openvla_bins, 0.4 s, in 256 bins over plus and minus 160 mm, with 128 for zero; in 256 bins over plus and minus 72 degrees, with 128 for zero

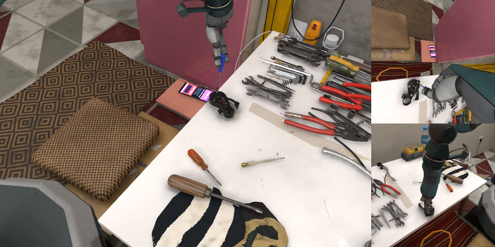R 94 -162 845, 25 91 33, -2 -34 94, 0, tips 28 42 124, 18 60 107, 4 48 120. Camera 1086, 0 -64 -76

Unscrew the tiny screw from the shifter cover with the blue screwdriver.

124 124 131 122 111 103 0 128 128 128 128 128 128 128 128 128
